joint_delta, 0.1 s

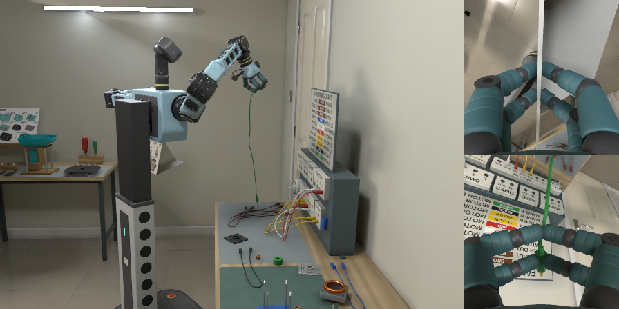R joints 55 121 -8 121 -58 95 120, 315 -390 608, 47 -7 -88, 14 99 0, 0, tips 19 -5 109, 19 7 109, -19 9 109, -19 -10 109. L joints 93 111 -85 113 -87 112 2, 247 520 360, -25 0 -97, 97 0 -25, 0, tips 19 4 129, 19 -9 129, -19 -9 130, -19 3 129. Torso joints 844. Base. Camera -855 -1774 713, 58 79 -21, 80 -59 1

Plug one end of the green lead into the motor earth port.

R652534300589461448469500t500507495i500490493m500492494r500508494 L500499501500499501501500t500482489i501532476m501538467r500466472 B500500500
